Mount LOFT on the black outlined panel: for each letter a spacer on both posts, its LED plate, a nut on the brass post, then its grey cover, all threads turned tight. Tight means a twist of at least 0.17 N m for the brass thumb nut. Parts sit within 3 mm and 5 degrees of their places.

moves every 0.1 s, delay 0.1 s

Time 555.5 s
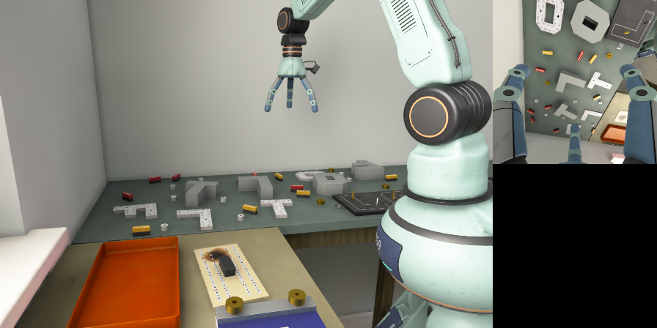C515 R537525527500600500493500400142t500418647i571541647m429541647e574433454

hold
B500501497
B499502488
B499505476
B499507464
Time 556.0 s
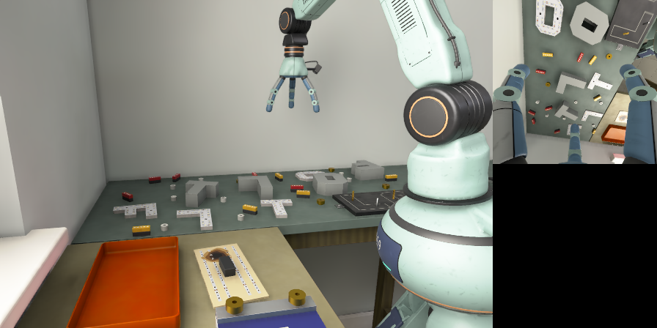C515 R540525528500600500489500401142t500418647i571541647m429541647e576433454

B498509453
B498511444
B498513437
B498515429
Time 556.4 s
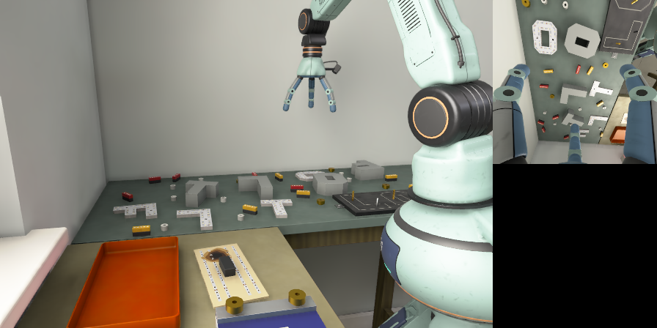C515 R561525531500600500471500404142t500418647i571541647m429541647e581433452

B497515425
B497516422
B497516422
B498515424
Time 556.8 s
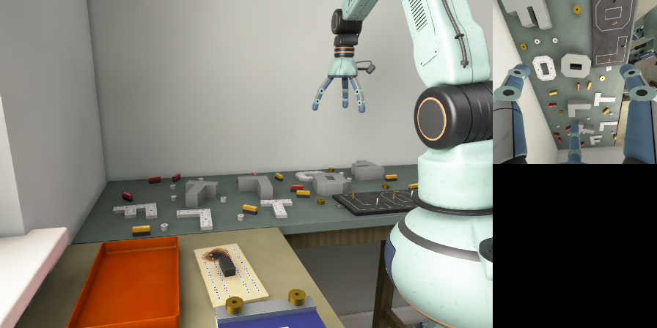C515 R584525530500600500452500412142t500418647i571541647m429541647e587433448

B498515426
B498514433
B498512441
B498510450
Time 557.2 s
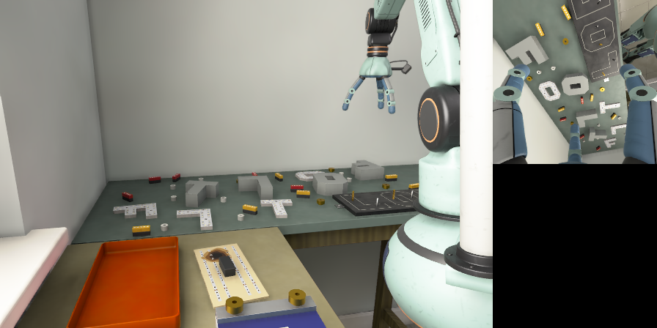C515 R605525524500600500435500424142t500418647i571541647m429541647e592433443

B498508458
B499506469
B499504481
hold
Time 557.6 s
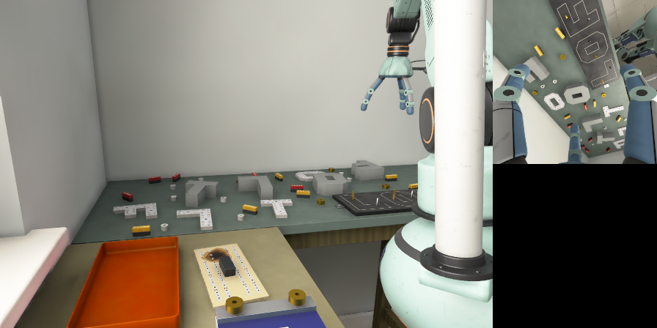C515 R615525520500600500428500431142t500418647i571541647m429541647e594433440

hold
R499501500t500501500i499500500m501500500 B500500500
R492503499500499500500t500512500i490494500m510494500
R483504497500498500500
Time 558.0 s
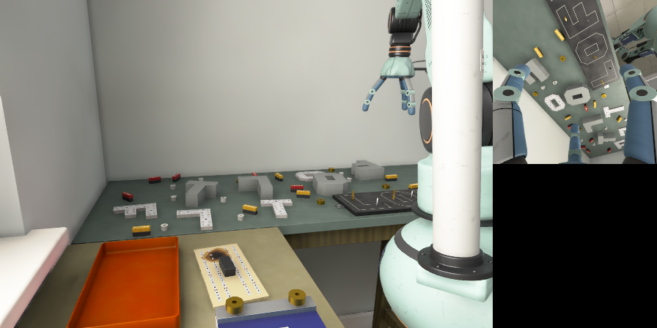C515 R614526519500600500428500430140t500422647i567539647m433539647e594433440

R473507496500497500500t500510499i491495499m509495499
R464511495500496500500t500507499i491495499m509495499
R456513494500494500500t500506500i490495500m510495500
R451514493500494500500t500505500i490494500m510494500
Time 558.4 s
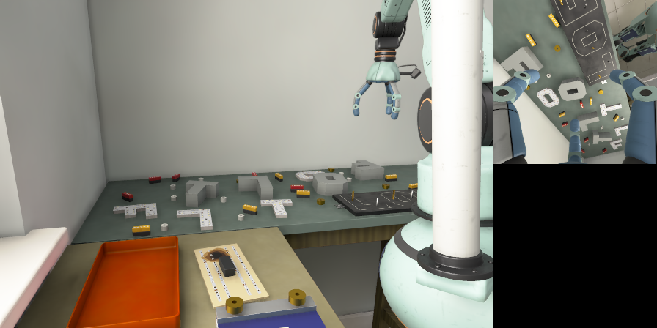C515 R599530518501600500433501426111t500435646i554531646m446531646e589432438

R450515492500494501500t500506500i489494500m511494500
R450515492500494501500t500507500i490494500m510494500
R451514493500494501500t500508500i490494500m510494500
R451514493500494501500t500509500i490494500m510494500
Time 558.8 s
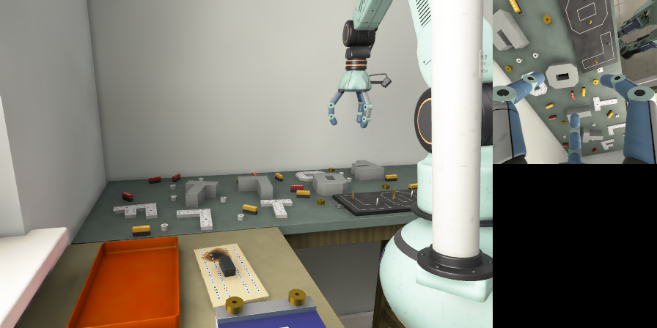C515 R577537515501600500440501420087t500443646i542524647m458524647e584433438

R450515492500494501500t500509500i490494500m510494500
R450515492500494500500t500509500i490494500m510494500
R450515493500493500500t500511500i490494500m510494500
R450515493500493501500t500512500i489494500m511494500
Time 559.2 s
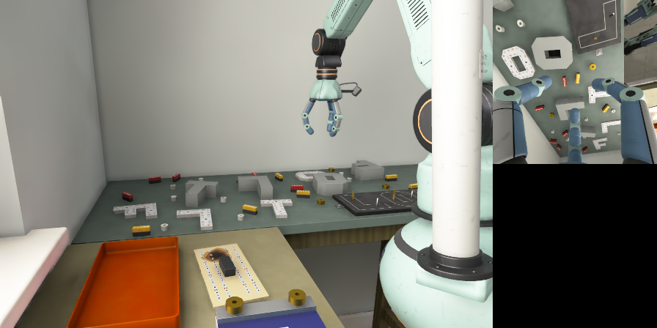C515 R556543511501600500448501415060t500455647i530517647m470517647e577435440

R449515493500494501500t500512500i489494500m511494500
R450514493500494501500t500512500i495497500m505497500
R450514493500494501500t500512500i495497500m505497500
R450515493500494501500t500512500
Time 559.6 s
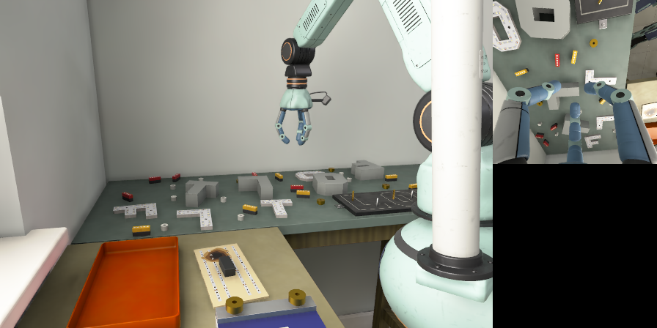C515 R533549509501600500456501410036t500471647i521512647m479512647e568439444

R450515492500494501500t500504498i491495497m509495497
R450515492500494501500t500504500i499499500m501499500
R450516493500494501500t500506498i492495497m508495497
R451517493500494501500t500514495i486491492m514491492
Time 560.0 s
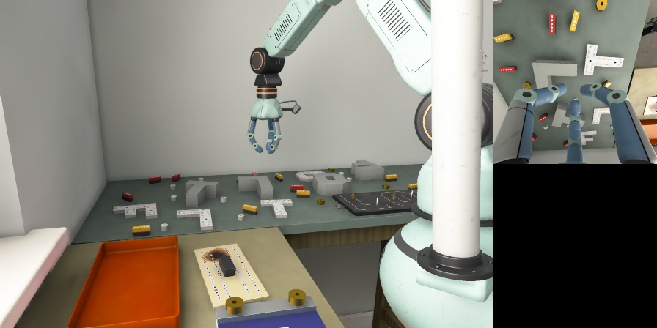C515 R511556505501600500464500407022t500479646i515509646m484509646e556447447

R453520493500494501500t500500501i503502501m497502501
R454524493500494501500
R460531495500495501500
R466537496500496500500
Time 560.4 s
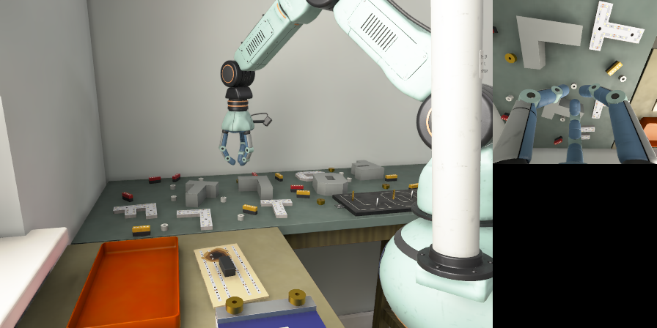C515 R492567503500600500473500404024t500479646i517510646m483510646e544458451

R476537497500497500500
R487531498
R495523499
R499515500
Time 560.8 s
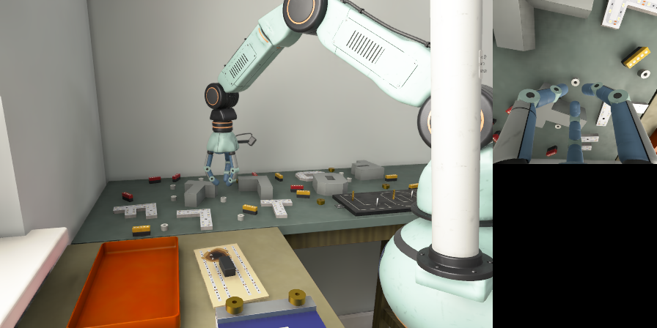C515 R485581502501600500475500403026t500479647i518511646m482511646e537467454

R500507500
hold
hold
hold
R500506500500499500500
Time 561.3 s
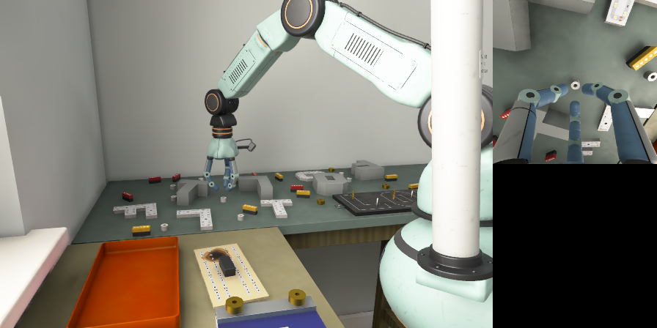C515 R485583502500600500475500403026t500479647i518511646m482511646e537468454

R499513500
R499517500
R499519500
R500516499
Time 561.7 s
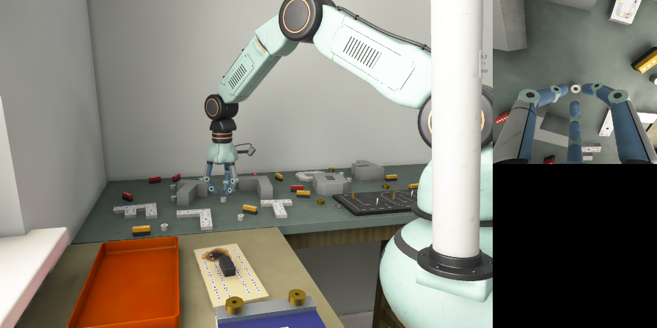C515 R484588502501600500476500403026t500479647i518511646m482511646e535472456

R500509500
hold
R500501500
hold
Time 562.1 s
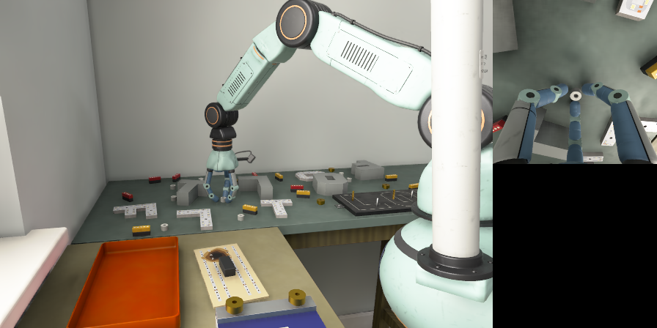C515 R484592502500600500476500403026t500479647i518511646m482511646e534474456

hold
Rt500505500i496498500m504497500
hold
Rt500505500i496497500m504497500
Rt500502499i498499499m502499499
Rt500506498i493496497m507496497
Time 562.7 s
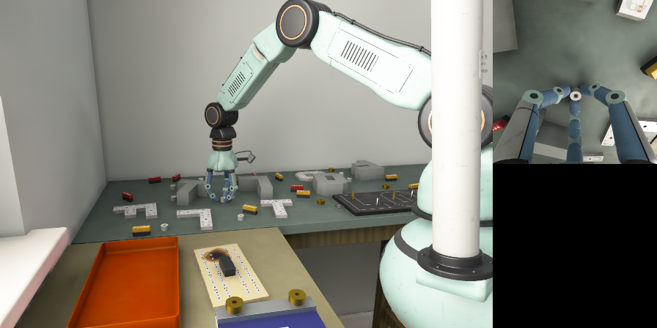C515 R484592502500600500476500403017t500484647i515508647m486508647e534474456

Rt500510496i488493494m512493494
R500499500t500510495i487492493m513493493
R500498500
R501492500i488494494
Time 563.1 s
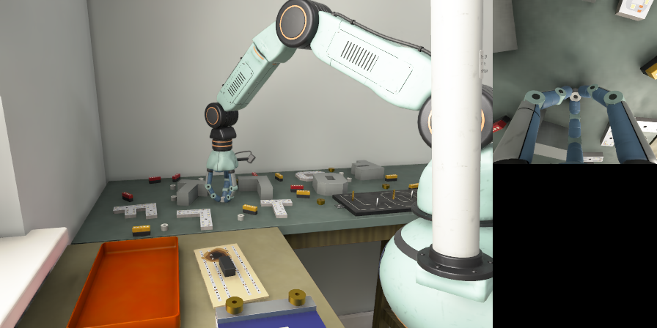C515 R484592501500600500476500403012t500487646i512507645m487507646e534473456

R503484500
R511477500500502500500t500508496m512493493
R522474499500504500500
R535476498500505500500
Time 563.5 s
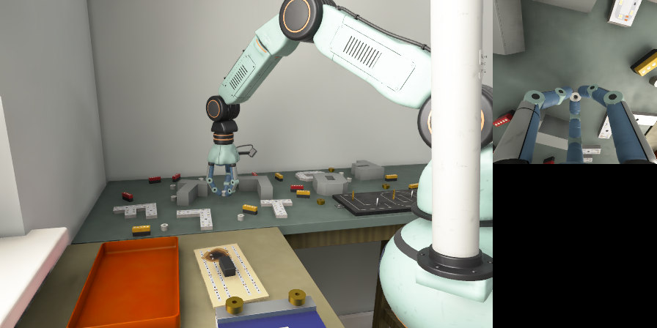C515 R488584501500600500474500403012t500487645i512507646m487507646e539465454

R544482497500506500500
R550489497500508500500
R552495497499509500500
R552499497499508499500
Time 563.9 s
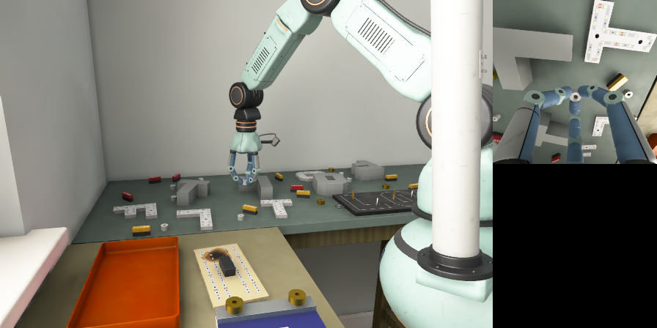C515 R507577500499600500464500407012t500487645i512507646m487507646e551453452

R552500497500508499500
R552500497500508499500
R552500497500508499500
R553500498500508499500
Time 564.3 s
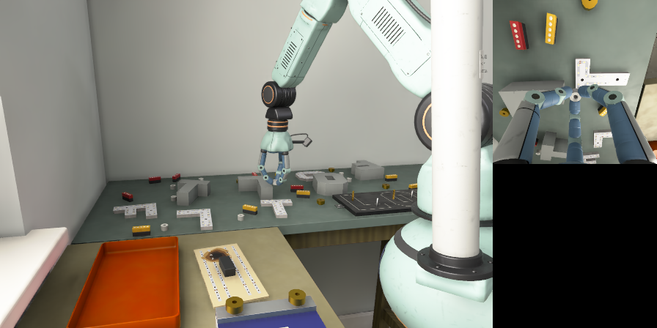C515 R530577498500600500453500412012t500487645i512507646m487507646e561447451

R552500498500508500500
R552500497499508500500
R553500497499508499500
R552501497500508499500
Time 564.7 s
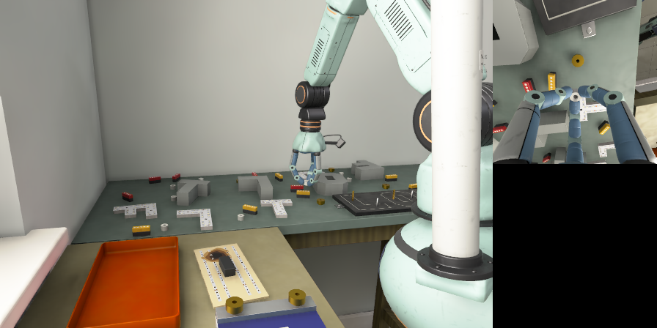C515 R553577497499600499443499418012t500487645i512507646m487507646e571442450

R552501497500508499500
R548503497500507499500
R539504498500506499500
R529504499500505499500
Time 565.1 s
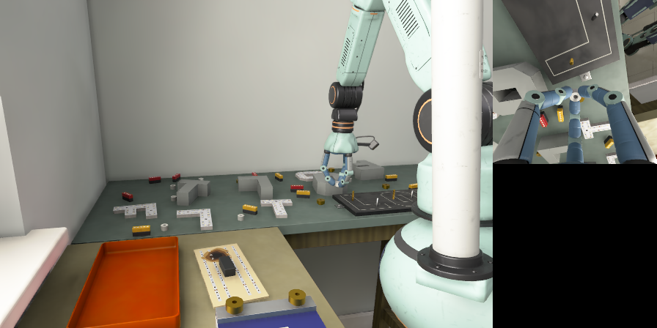C515 R574578495499600500434499425012t500487645i512507646m487507646e580440451

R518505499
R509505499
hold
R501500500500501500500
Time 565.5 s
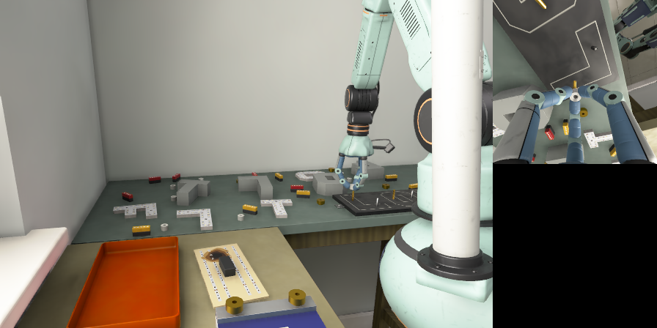C515 R581580495500600500431500427012t500487645i512507646m487507646e582441452

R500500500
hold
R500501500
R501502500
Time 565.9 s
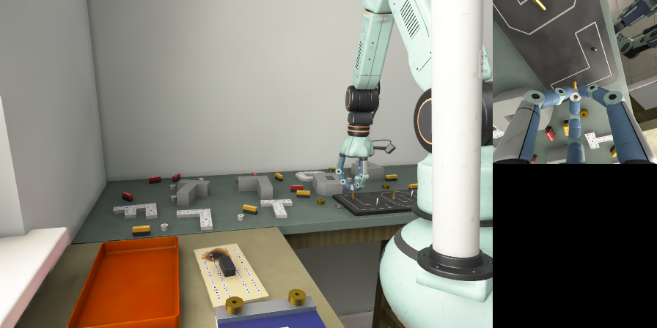C515 R581580495500600500430500428012t500487645i512507646m487507646e582441452

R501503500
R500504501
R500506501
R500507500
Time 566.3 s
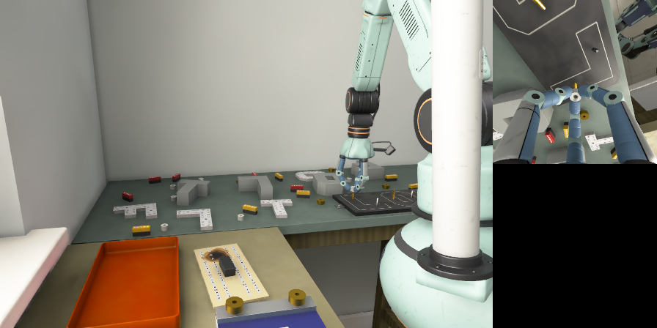C515 R582582495500600499431499428012t500487645i512507646m487507646e582442454

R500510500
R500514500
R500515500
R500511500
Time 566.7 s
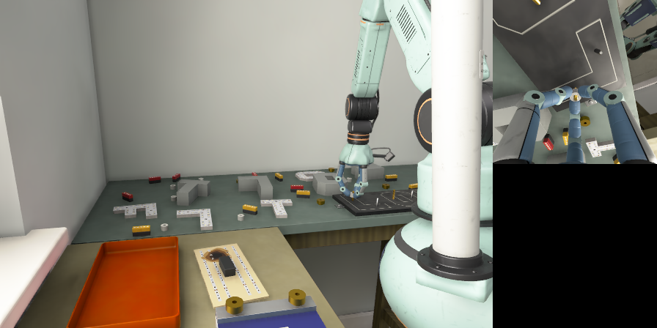C515 R582587495500600499430499428012t500487645i512507646m487507646e581445458

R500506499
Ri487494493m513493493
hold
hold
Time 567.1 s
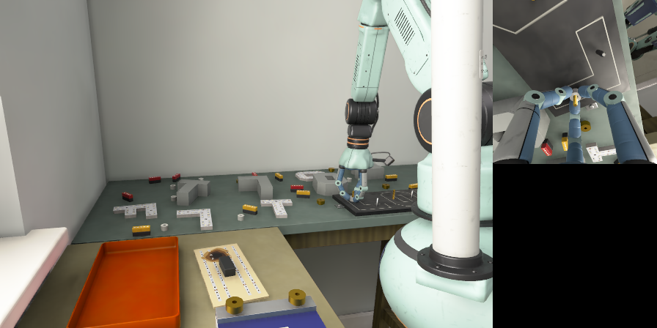C515 R582589495500600499431499428012t500487645i512507646m487507646e581446459

Rt500504499i494497497m507497497
R500498501t500499500i500499500m501500500
R500495500t500498500i502501500m498501500
R499492500t500496500i503502500m496502500
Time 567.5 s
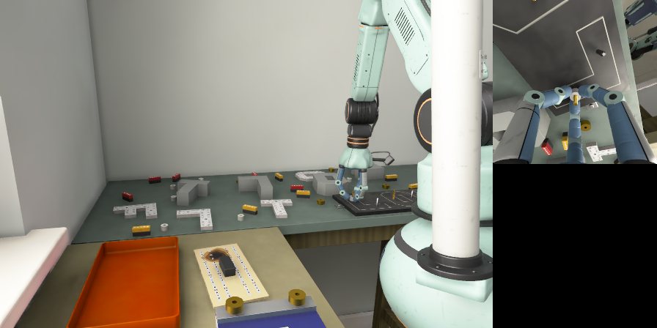C515 R582588495500600500431500428015t500485646i514508646m486508646e581446459

R497484499
R491478497i502502500
R477480492t500498500i502501500m498501500
R462486487t500498500i502501500
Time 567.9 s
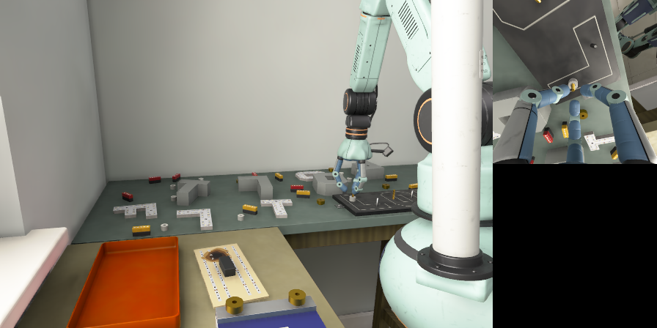C515 R577580494500600500430500428022t500482646i516510646m483509646e579441451

R453492484t500498501i502501501
R449497483m499501501
R449500482500500500500t500499500
R449500482t500499500
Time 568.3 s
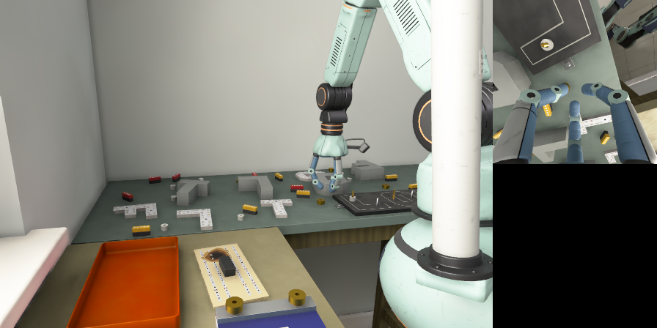C515 R555578486501600500431501428026t500480647i518511647m482510647e570440446

R448500482
R449500483
R448500482
R448500482
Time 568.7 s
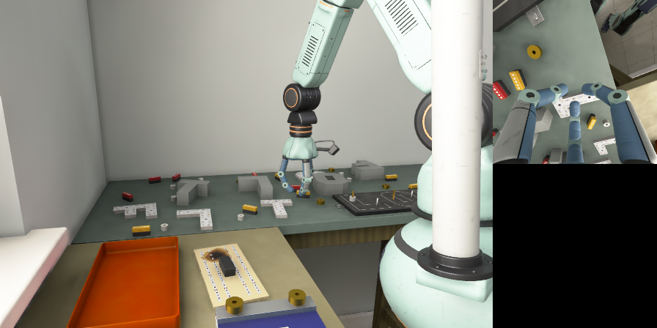C515 R533578479501600500430501428026t500479647i518511647m481511647e561441442

R448500483
R448500483
R448500483
R448500482
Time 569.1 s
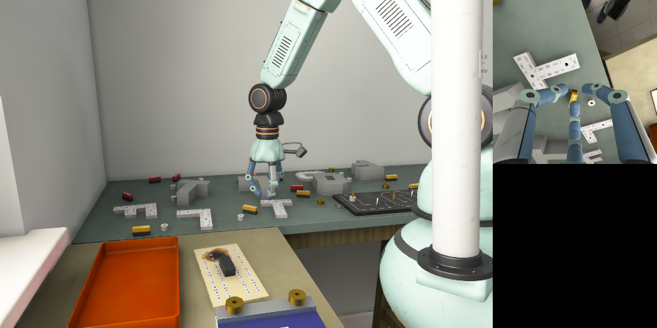C515 R510578472501600500430501428026t500479647i518511647m481511647e550445439

R449500482
R449500483
R449500483
R448500482
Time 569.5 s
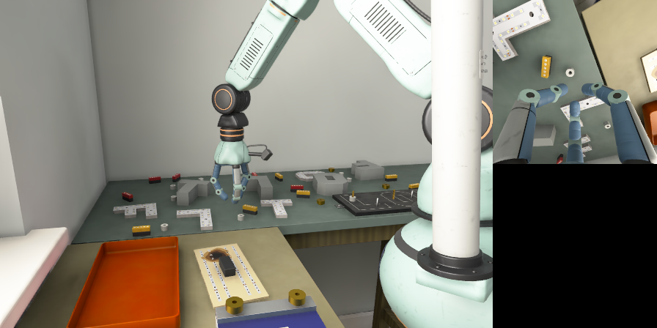C515 R487578464501600500430501428026t500479647i518511647m481511647e540451436

R448501482
R449502483
R450504483
R450507483
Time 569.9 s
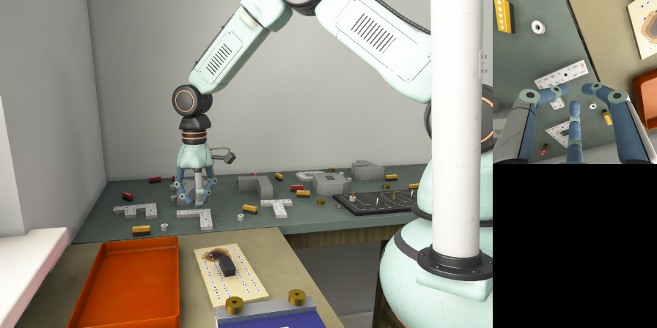C515 R465579457501600500430501428026t500479647i518511647m481511647e528461432

R459512486
R469516489
R483515495
R493512498
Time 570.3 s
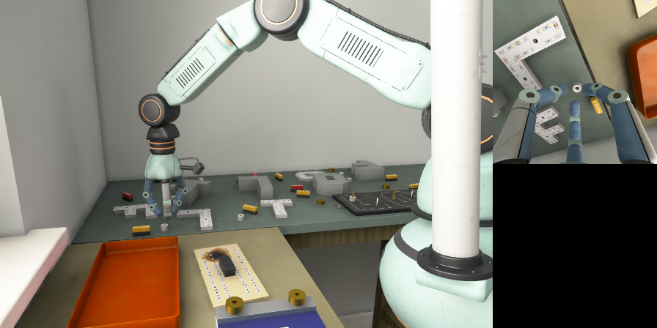C515 R451585452501600500430501428026t500479647i518511647m481511647e519472430

R499507500
hold
hold
hold
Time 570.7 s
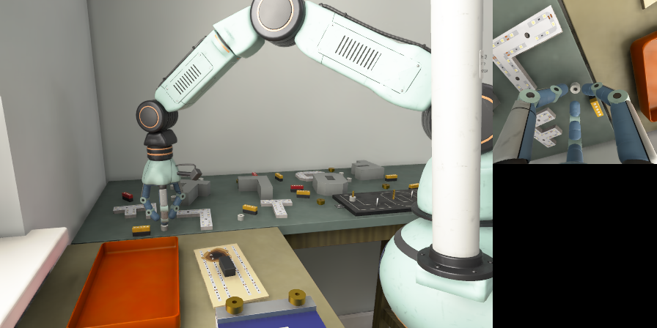C515 R451586452500600500430500428026t500479647i518511647m481511647e518473431

R500508500
R500514500
R500514500
R500509500
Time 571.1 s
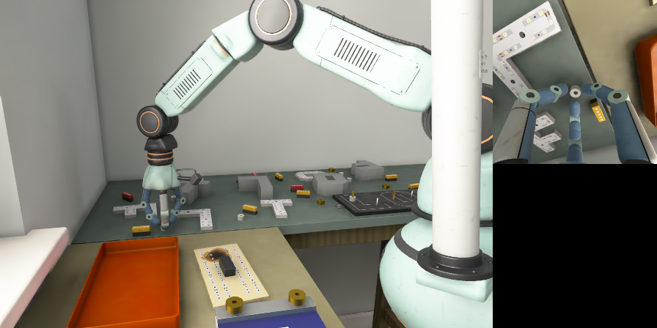C515 R451591452500600500430500428026t500479647i518511647m481511647e517476431

R500504500
hold
hold
Rt500505500i495497500m505497500
hold
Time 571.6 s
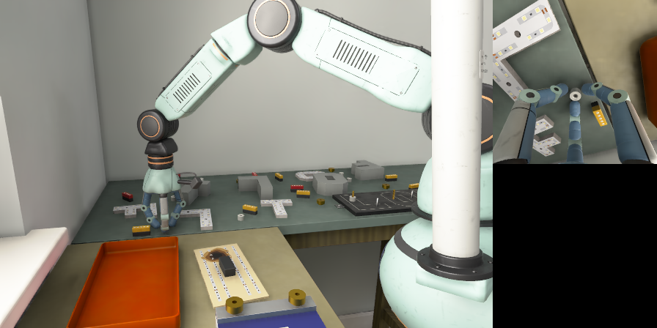C515 R450592452500600500430500428024t500480647i517510647m482510647e517476431

Rt500505500i495497500m505497500
Rt500503499i496498498m504498498
Rt500506497i492495496m508495496
Rt500509495i488493493m512493493
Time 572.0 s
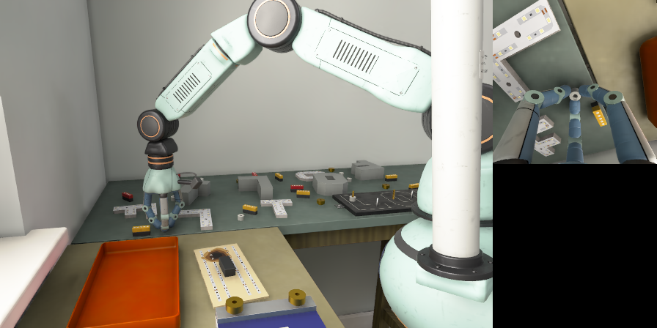C515 R451592452500600500430500428014t500485646i513507646m487507646e517476431

Rt500509495i488493493m512493493
R500498500t500509496i488493493m513493493
R501492501
R503483501
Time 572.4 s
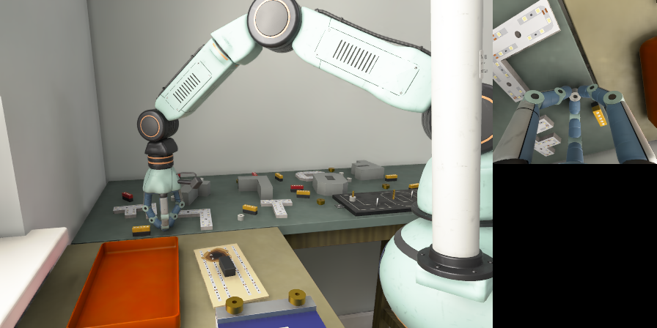C515 R451590452500600500430500428012t500486646i512507646m488507646e517475431

R510477505
R522474510
R535477515
R544483518
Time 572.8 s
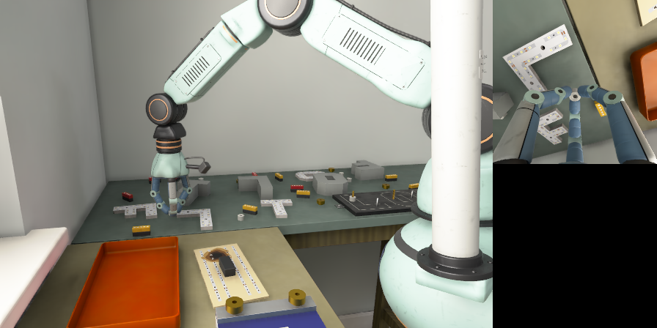C515 R460580456500600500430500428012t500486646i512506646m488507646e525464432

R550490519
R551496519
R552499518
R551500517
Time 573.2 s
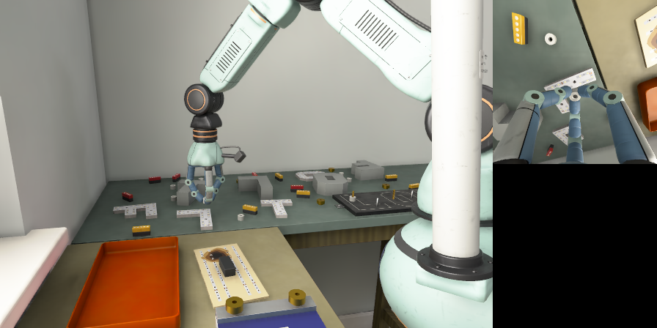C515 R482578464499600500430500428012t500486646i512506646m488507646e537453436

R552500517
R552500516
R552500515
R553500514i487495494
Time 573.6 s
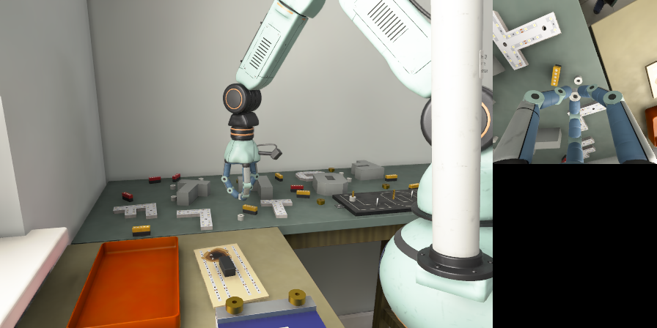C515 R504578470499600500431500428012t500486646i512506646m488507646e548446439

R554500513
R554500513
R552500512
R553500511
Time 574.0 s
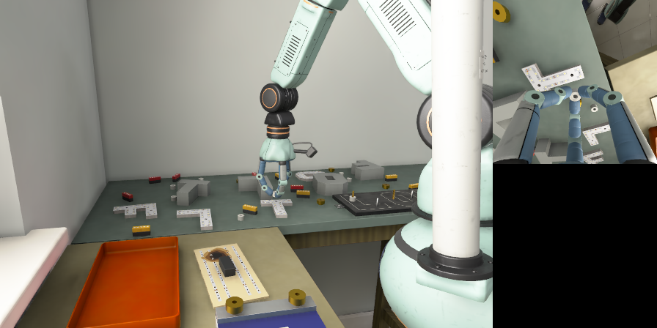C515 R528578476499600500431499428012t500486646i512507646m488507646e559441441

R554500510
R555500509i488493493
R554500509
R554500508
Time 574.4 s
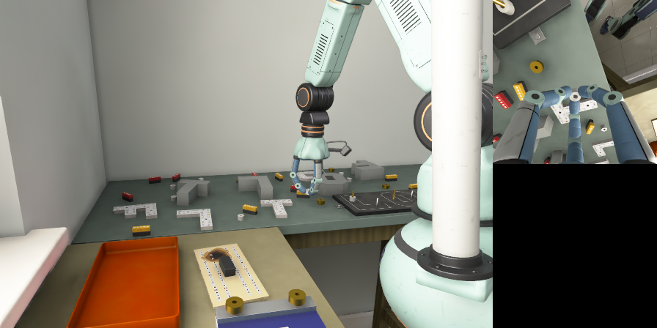C515 R551578480499600500430499428012t500486646i512507646m488507646e569438442

R554500507
R553501506
R554501506
R554502506
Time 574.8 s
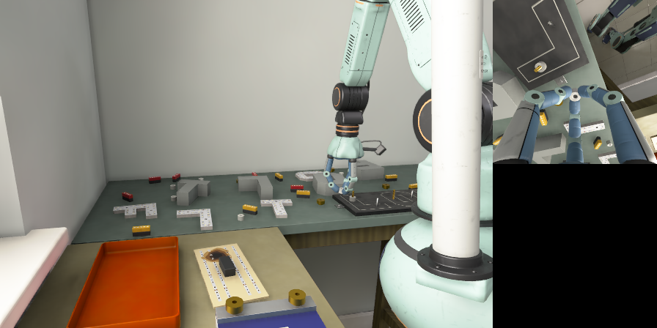C515 R575578482499600500430499428012t500486646i512507646m488507646e579437444

R550504505
R541505503
R529506502
R518507501
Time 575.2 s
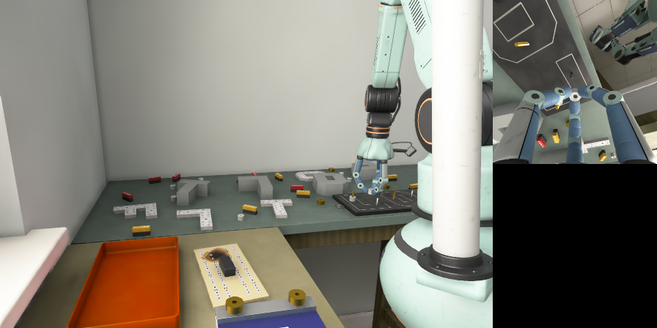C515 R593580483499600500430499428012t500486646i512507646m488507646e587437448

R509506501
R503503501
hold
hold
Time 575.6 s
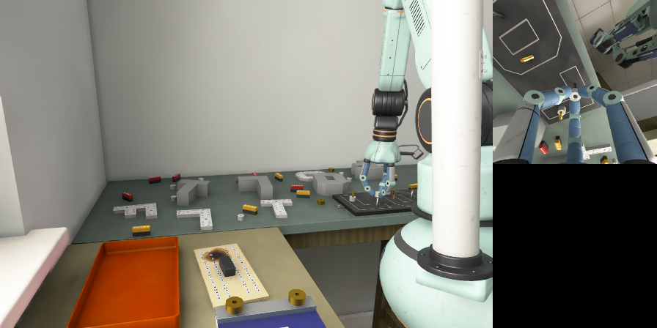C515 R596581484500600500430500428012t500486646i512507646m488507646e588438450

R500501500
R500503500
R500504500
R500505500
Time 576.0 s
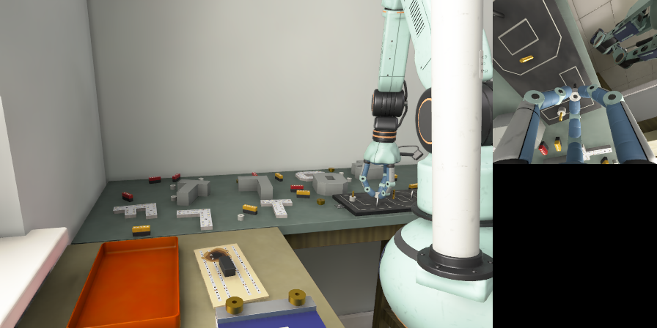C515 R596582484500600500430500428012t500486646i512507646m488507646e588439451

R500506500
R500507500
R500509500
R500511500
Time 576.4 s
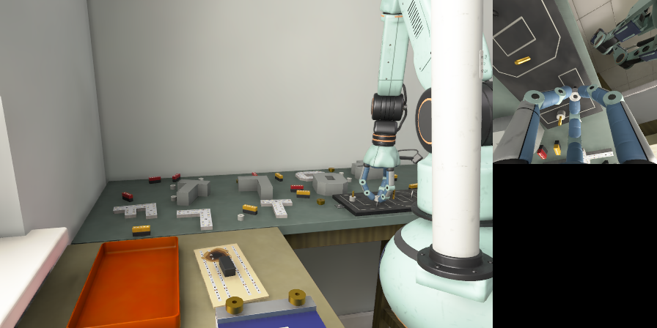C515 R596585484500600500430500428012t500486646i512507646m488507646e588441454

R500510500
R500507500
R500504500
hold
